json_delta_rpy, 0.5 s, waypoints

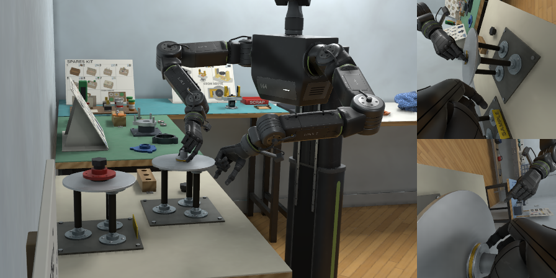R 511 -2 183, 56 -10 -82, 18 98 0, 31, tips 13 10 105, 13 69 106, 5 37 53, -8 36 48, -18 35 43. L 559 252 182, 57 -10 -82, 18 98 0, 36, tips 12 -6 104, 13 -72 105, 5 -37 62, -8 -34 56, -18 -33 50. Base. Camera 1575 1510 649, -59 -78 -21, -80 60 2

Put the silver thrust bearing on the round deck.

{"right": {"position": {"x": 0.4, "y": -0.3, "z": 17.9}, "grip": 0.40, "thumb": {"thumb_x": -0.2, "thumb_y": -1.2, "thumb_z": 0.0}, "index": {"index_x": -0.2, "index_y": 1.4, "index_z": -0.1}, "middle": {"middle_x": 0.0, "middle_y": 0.0, "middle_z": -0.1}, "ring": {"ring_x": -0.1, "ring_y": -0.7, "ring_z": 0.6}, "little": {"little_x": 0.3, "little_y": 0.0, "little_z": -0.1}}, "left": {"position": {"x": 0.0, "y": 0.0, "z": -0.1}, "thumb": {"thumb_x": 0.1, "thumb_y": -0.3, "thumb_z": 0.0}, "index": {"index_x": 0.1, "index_y": 0.2, "index_z": -0.3}, "middle": {"middle_x": 0.0, "middle_y": 0.0, "middle_z": 0.1}, "ring": {"ring_x": 0.0, "ring_y": 0.4, "ring_z": -0.5}, "little": {"little_x": 0.1, "little_y": 0.0, "little_z": 0.0}}, "base": {"forward": 0.0, "left": -0.1, "turn_left": 0.0}}
